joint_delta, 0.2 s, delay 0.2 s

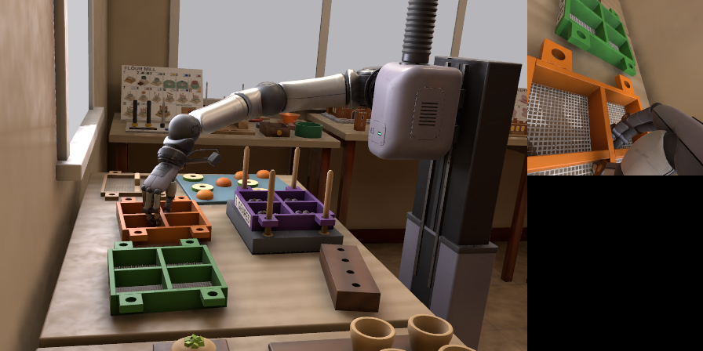R joints 80 13 86 56 -89 -43 -10, 625 64 25, 0 0 -100, 64 77 0, 18, tips 13 23 104, 20 54 105, 6 54 105, -8 34 52. Torso joints 792. Base. Camera 686 1181 420, -23 -94 -25, -97 22 7

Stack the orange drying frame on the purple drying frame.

R542524495554502476540485t501509498i499495499m499494498r500500497 B500500500
